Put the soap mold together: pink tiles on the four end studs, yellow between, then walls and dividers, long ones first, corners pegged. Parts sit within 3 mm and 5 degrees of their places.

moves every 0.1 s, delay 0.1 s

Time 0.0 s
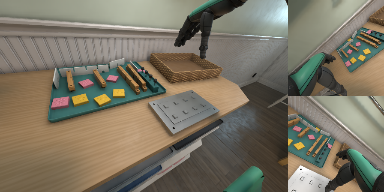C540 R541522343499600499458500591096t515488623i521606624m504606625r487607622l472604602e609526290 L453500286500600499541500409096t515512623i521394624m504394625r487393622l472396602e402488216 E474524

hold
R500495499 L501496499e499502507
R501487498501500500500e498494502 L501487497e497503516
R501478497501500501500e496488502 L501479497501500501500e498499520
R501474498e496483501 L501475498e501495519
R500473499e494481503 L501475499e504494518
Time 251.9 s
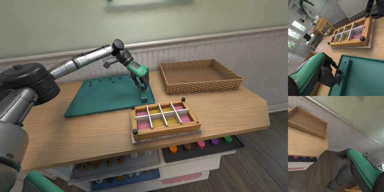C539 R619525275499600500539500592096t515488623i521606624m504606625r487607622l472604602e622534192 L493580368512599510416505554012t515473625i515433626m507457574r490460566l478461559e420535312 E523529

Lt500494500i500505500
Li500505500
Lt500495500i500506500
Lt500495500i500506500
Lt500499499i500502499
Lt500493497i501507497m500500499r500500499
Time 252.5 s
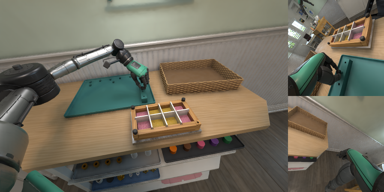C539 R619525275499600500539500592096t515488623i521606624m504606625r487607622l472604602e622534192 L493580368512599510416505554004t515467625i515439626m507457574r490460566l478461559e420535312 E523529

Lt501486495i502513495m500500497r500500497l501500497
Lt502482494i503517494
Li503516494m500500497r500500497
L500499500m500500497r500500497l501499498
L500494500m500500497l501499498
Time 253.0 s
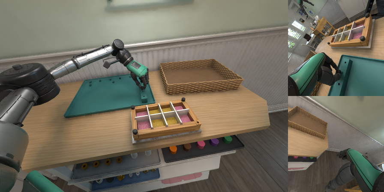C539 R619525275499600500539500592096t515488623i521606624m504606625r487607622l472604602e622534192 L493580368512599509416505554002t515466624i516441625m507457571r490460563l479461557e420535312 E523529

L500486500m500500497r500500497l500499498
L501472498
L505462494m500500497r500499497l500500498e501484499
L515461482
L526467470m500500497r500499498l500499498
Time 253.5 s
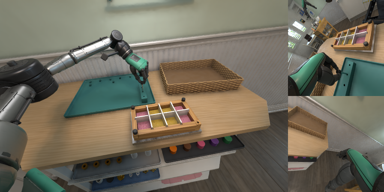C539 R619525275499600500539500592096t515488623i521606624m504606625r487607622l472604602e622534192 L494570367512599510416505554002t515466624i516441625m507456567r490460559l479459554e421531312 E523529

L536481459
L543493451t503483494m500499498r500499498l500499498e497494498
L545499448e502493500
L546499447e507495502
L546499447m500499499r499498499e513494504
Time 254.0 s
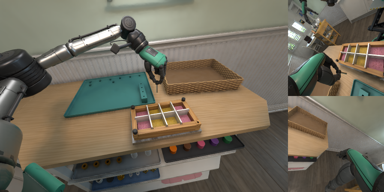C539 R619525275499600500539500592096t515488623i521606624m504606625r487607622l472604602e622534192 L513561344511599510416504554002t515466624i516441625m507456564r490458556l478458551e420526311 E523529

L545500447e518492505
L545500449e524491506
L543501452e525490505
L533507462
L522512475
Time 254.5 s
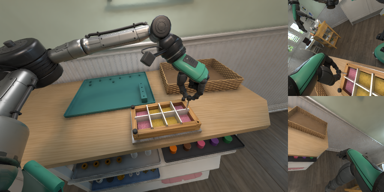C539 R619525274499600500539500592096t515488623i521606624m504606625r487607622l472604602e622534192 L537561316511599510416504554003t515466624i516441625m507455563r489457555l478458551e431521314 E523529

L510516487
L503515497
L500509500
hold
hold
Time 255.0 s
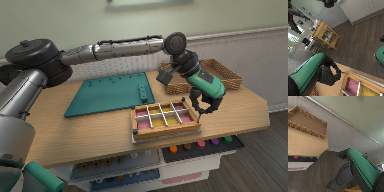C539 R619525275499600500539500592096t515488623i521606624m504606625r487607622l472604602e622534192 L543567309511599509416504554003t515466624i516441625m507455563r489457555l478458551e435523315 E523529

L501499500
L502500501501500499500
hold
L500501500
L500503499
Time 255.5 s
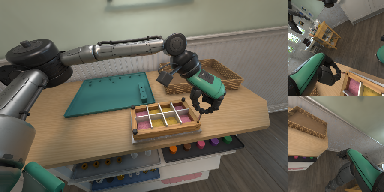C539 R619525275499600500539500592096t515488623i521606624m504606625r487607622l472604602e622534192 L544568310512599510416505554003t515466624i516441625m507455563r489457555l478458551e435523315 E523529

L500504499
L500504500
L500504500
L500503500
hold
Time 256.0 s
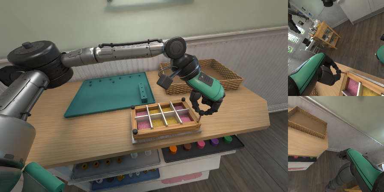C539 R619525275499600500539500592096t515488623i521606624m504606625r487607622l472604602e622534192 L544570309512599510416505554003t515466624i516441625m507455563r489457555l478458551e435524315 E523529

hold
hold
L500501500
L499504499
L499508499
L500511499e500500500
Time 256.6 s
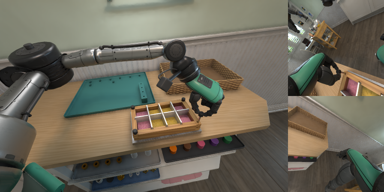C539 R619525275499600500539500592096t515488623i521606624m504606625r487607622l472604602e622534192 L544572309512599510416505554003t515466624i516441625m507455563r489457555l478458551e435525316 E523529

L500513500
L499513501
L499514501
L500512500
L500509500
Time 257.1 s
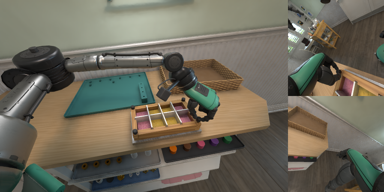C539 R619525275499600500539500592096t515488623i521606624m504606625r487607622l472604602e622534192 L544579310512599510416505554003t515466624i516441625m507455563r489457555l478458551e435526316 E523529

L500505500
Lt504483494
hold
hold
Lt501492498i501508498
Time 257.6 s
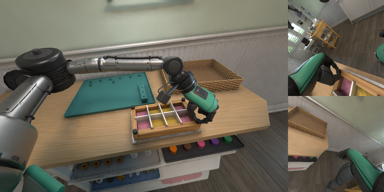C539 R619525275499600500539500592096t515488623i521606624m504606625r487607622l472604602e622534192 L544580310512599510416505554003t516466624i516441625m507455563r489457555l478458551e435528316 E523529

Lt499500500i500501500
Lt499501500i500499500
Lt500502500i500499500
Lt500502500i500498500
Lt500502500i500498500
Lt500503500i500496500
Lt500503500m500501503r500502502l500501502
Li499497500r500501504l500501503
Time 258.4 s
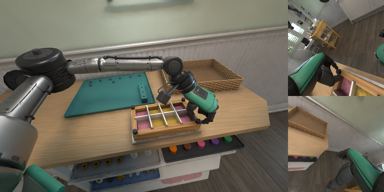C539 R619525275499600500539500592096t515488623i521606624m504606625r487607622l472604602e622534192 L544581310512599510416505554010t515470624i516436626m507455563r489457555l478458551e435528316 E523529

Lt500502500m500500506r500502507l501502506
L500497500m499500506l501501504
L500493500m499499504r500501503
L498483499m500500502r500500502l500500502
L494470497m500500502r500500502e494488497
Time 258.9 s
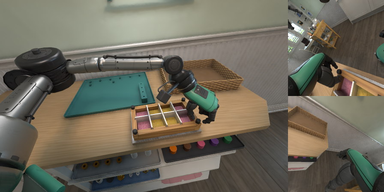C539 R619525275499600500539500592096t515488623i521606624m504606625r487607622l472604602e622534192 L544579310512599510416505554013t515472624i515433626m506455570r490459562l478460556e435527316 E523529

L483461493499500501500m500500502e485483494
L469457487498500502500m500500502r500500502l501500502e471484490
L455457482498500502500m500500502e461488486
L446457478498500502500e454491480
L441458476497501503500r500501501e453496477
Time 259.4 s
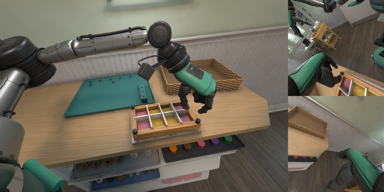C539 R619525275499600500539500592096t515488623i521606624m504606625r487607622l472604602e622534192 L531559304511599509416504554013t515473624i515433626m506456572r490459565l479461559e423520311 E523529

L440460476497501504500m500501501e456500475
L440469476497500504500e459504472
L441482476496500504500e458511469
L441492476496500504500e460517466
L440497476497501504500
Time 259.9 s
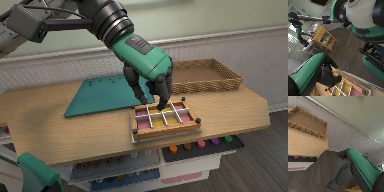C539 R619525274499600500539500592096t515488623i521606624m504606625r487607622l472604602e622534192 L498541292506600505416502554012t515473624i515433626m506456574r490460566l479460559e398521296 E523529

L443499477497501504500
L449500479497500503500
L461501484497500503500
L477501491
L490500496
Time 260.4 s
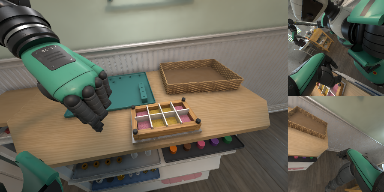C539 R619525275499600500539500592096t515488623i521606624m504606625r487607622l472604602e622534192 L469541280502600501416501554012t515473624i515434626m506457574r490460566l479460559e381535274 E523529

hold
hold
hold
hold
hold
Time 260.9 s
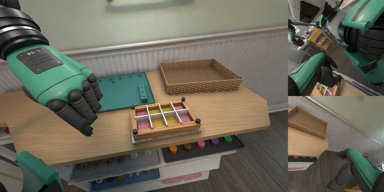C539 R619525275499600500539500592096t515488623i521606624m504606625r487607622l472604602e622534192 L468541279501600500416500554012t515473624i515434626m506457574r490460566l479460559e380535273 E523529

hold
hold
hold
hold
hold
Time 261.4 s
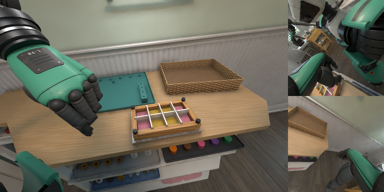C539 R619525275499600500539500592096t515488623i521606624m504606625r487607622l472604602e622534192 L468541279500600500416500554012t515473624i515434626m506457574r490460566l479460559e380535274 E523529

done
